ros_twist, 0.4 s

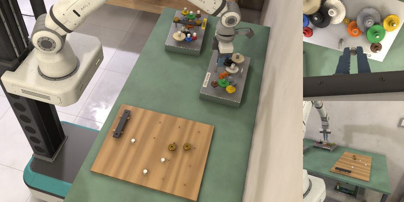R 666 198 974, 1 1 -100, 35 -94 0, 12. Base. Camera 714 -822 1893, -20 62 -76, 95 31 0

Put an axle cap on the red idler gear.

twist: {linear: {x: -0.010, y: 0.216, z: -0.016}, angular: {x: -0.02, y: 0.02, z: 0.00}}
gripper: {position: 0.000}
cmd_vel: {linear: {x: 0.000, y: 0.000}, angular: {z: 0.000}}
